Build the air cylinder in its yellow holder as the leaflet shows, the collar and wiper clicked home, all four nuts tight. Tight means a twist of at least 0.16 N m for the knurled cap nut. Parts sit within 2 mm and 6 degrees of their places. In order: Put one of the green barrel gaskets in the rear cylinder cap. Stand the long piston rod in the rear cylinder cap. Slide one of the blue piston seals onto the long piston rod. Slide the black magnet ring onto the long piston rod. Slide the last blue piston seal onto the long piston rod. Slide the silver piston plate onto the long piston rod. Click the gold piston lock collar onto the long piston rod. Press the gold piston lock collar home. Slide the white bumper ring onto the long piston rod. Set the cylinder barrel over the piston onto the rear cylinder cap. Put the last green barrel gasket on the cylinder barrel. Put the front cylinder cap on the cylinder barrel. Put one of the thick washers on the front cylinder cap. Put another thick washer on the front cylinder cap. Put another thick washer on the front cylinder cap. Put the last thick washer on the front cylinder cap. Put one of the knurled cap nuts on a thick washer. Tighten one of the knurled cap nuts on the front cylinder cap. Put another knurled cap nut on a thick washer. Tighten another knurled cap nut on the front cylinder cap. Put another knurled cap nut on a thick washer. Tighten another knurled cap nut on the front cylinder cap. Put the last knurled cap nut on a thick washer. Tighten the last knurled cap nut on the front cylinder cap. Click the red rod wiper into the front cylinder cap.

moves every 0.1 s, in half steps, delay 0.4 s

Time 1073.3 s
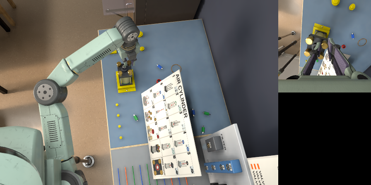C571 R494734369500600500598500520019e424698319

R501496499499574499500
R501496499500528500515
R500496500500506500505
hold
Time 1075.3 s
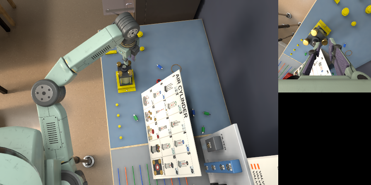C571 R494728369500600500544500590024e425691317

R500534500
R500512500500500500488
R500500500500504500500
R500498500500508500500
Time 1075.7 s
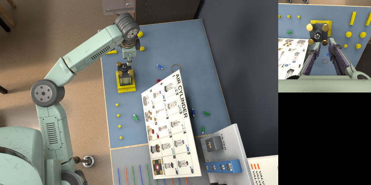C571 R494730369500600500479500598025e424692317

R500500500
hold
hold
hold
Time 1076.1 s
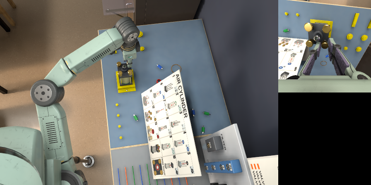C571 R494733369500600500481500598020e423693317

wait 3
R500502500
hold
hold
R500502500500550500500
R500502500500600500500
R500502500500622500500
R500502500500622500500
R500502500500624500500
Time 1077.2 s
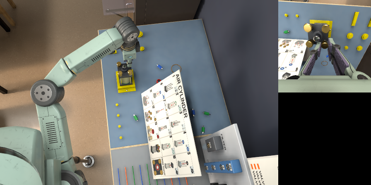C571 R494733369500600500494500600019e423693317

R500502500499620499500
R500502500499622499500
R500502500500624500500e500500500
R501502499501624499500
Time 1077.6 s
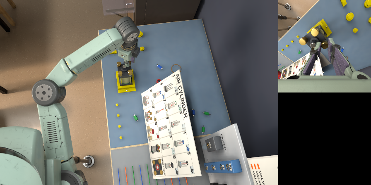C571 R494733369500600500565500576019e423697319

R501502499501622499500
R501502499500624500500
R501502499500616500500e500500500
R500502500499572499500
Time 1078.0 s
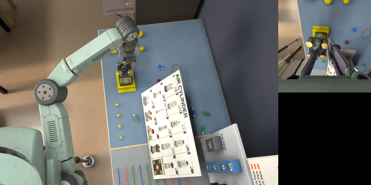C571 R494733370500600500600500498019e423698319

R500502500499528499515
R501500499500506500505
R501500499
hold
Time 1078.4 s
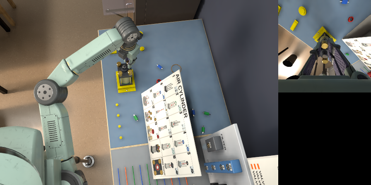C571 R494733370500600500566500425019e423699319

R499498501500490500500
R499490501499448501500
R500480500499404501500
R501472499500382500500
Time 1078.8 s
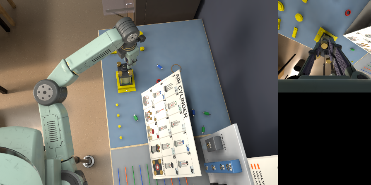C571 R494734369500600500561500421025e423699319

R500472500500376500500
R500482500500376500500
R500494500500376500500
R500500500500378500500e499490496
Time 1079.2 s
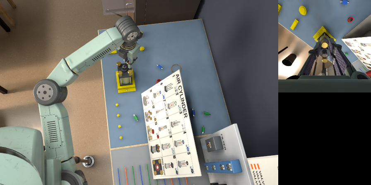C571 R494730369500600500594500467025e425695318

R500502500500376500500e500500500
R500500500500374500500
R500500500500378500500e501498501
R500498500500376500500e500506503
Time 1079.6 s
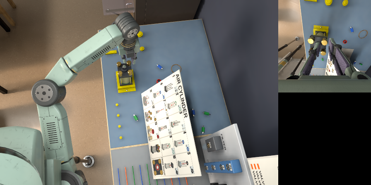C571 R494728369500600500590500543025e425691316

R500504500499382501500
R500524500499426501500
R500540500500472500500
R500532500e489506500
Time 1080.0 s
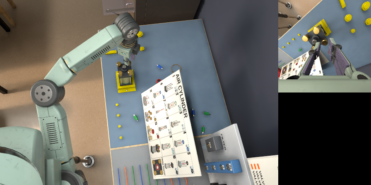C571 R494728369500600500511500599025e425691317

R500512500500500500488e494498497
R500500500500506500500
R500500500500508500500
hold
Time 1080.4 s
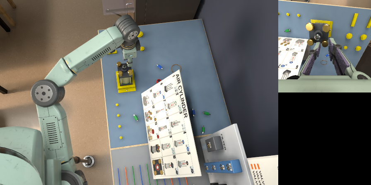C571 R494734369500600500478500597025e423692317

hold
hold
hold
R500500500500550500500
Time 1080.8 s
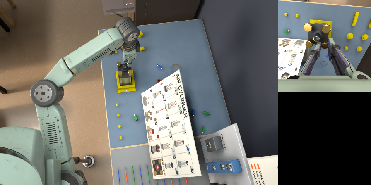C571 R494734369500600500481500598020e423692317

R500500500500600500500
R500500500500620500500
R500500500499622499500
R500500500499622499500
R500500500500622497500
